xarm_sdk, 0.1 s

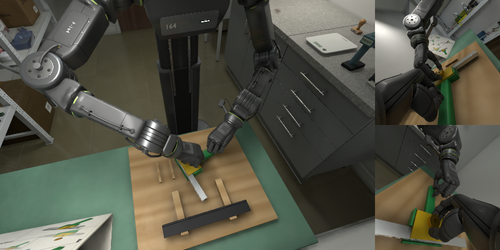R 466 -99 52, 0 -2 -100, 12 99 -2, 20, tips 11 22 104, 21 55 106, 5 53 105, -8 34 53, -17 33 48. L 444 -23 41, 19 -32 -93, -48 80 -37, 0, tips 18 -37 68, 15 -37 103, 5 -36 62, -9 -34 56, -19 -33 51. Base. Camera 745 -173 613, -60 15 -79, 26 96 -2
right.set_servo_cartesian([465.8, -99.4, 52.3, -179.0, 0.0, 173.0])
right.set_gripper_position(208)
right.move_thumb(10.8, 21.7, 104.2)
right.move_index(20.9, 55.2, 105.6)
right.move_middle(4.9, 53.0, 104.6)
right.move_ring(-8.0, 33.6, 53.3)
right.move_little(-17.4, 32.6, 48.4)
left.set_servo_cartesian([443.9, -23.0, 41.4, -158.1, 0.1, -149.0])
left.set_gripper_position(0)
left.move_thumb(18.0, -37.0, 67.5)
left.move_index(15.0, -36.9, 102.9)
left.move_middle(4.9, -36.4, 62.4)
left.move_ring(-8.6, -34.2, 55.6)
left.move_little(-19.0, -32.6, 50.5)
base.move(0.0, 0.0, 0.0)

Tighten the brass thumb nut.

right.set_servo_cartesian([466.9, -98.3, 52.6, -179.4, 0.1, 153.0])
right.set_gripper_position(48)
right.move_thumb(14.4, 36.4, 100.4)
right.move_index(18.9, 45.2, 102.6)
right.move_middle(4.8, 47.2, 102.6)
right.move_ring(-8.0, 33.6, 51.3)
right.move_little(-16.8, 32.6, 47.2)
left.set_servo_cartesian([443.1, -21.0, 27.2, -159.3, 0.2, -149.0])
left.move_thumb(18.5, -37.1, 67.4)
left.move_index(16.7, -28.5, 98.4)
left.move_middle(5.6, -36.2, 62.0)
left.move_ring(-8.7, -34.1, 55.8)
left.move_little(-18.2, -32.6, 51.1)
